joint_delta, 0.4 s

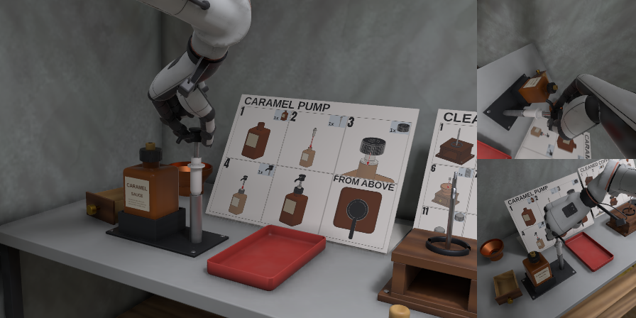R joints 29 -3 110 32 78 -162, 584 -88 215, 57 -7 -82, 17 98 3, 9, tips 22 45 176, 22 87 177, 9 64 89, -15 61 79, -31 59 72. Torso joints 395. Camera -331 -547 400, 90 37 -22, 38 -92 2

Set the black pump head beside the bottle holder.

R500502501502498499502t500499500i500502500m500499500r500500500l501500501
